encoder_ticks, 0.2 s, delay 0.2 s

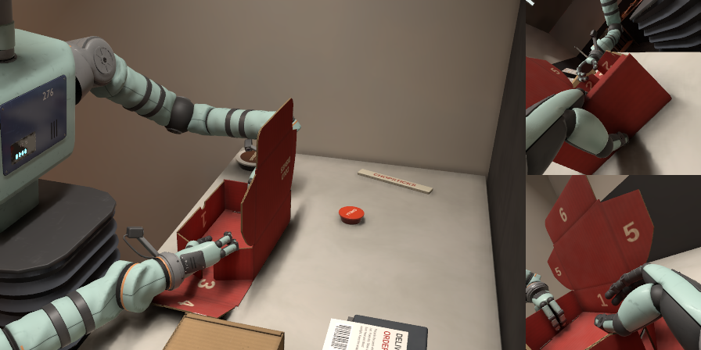R joints 26 33 -46 110 34 -9 76, 430 42 872, -5 97 -22, 97 10 23, 24, tips 13 21 105, 18 57 105, 3 58 105. L joints 25 50 -10 92 134 -101 -44, 437 262 819, -1 -26 -97, 4 96 -26, 5, tips 13 -29 103, 18 -46 104, 4 -47 104. Torso joints 212. Base. Camera 783 -838 1467, -26 86 -44, 96 29 0
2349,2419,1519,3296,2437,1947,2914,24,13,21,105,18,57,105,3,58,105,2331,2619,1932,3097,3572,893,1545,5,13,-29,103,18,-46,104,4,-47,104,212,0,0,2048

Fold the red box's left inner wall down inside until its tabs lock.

2343,2408,1518,3284,2427,1963,2906,29,6,16,104,18,57,105,3,57,105,2336,2610,1916,3083,3547,893,1541,0,14,-42,99,17,-40,102,4,-44,103,211,0,0,2048
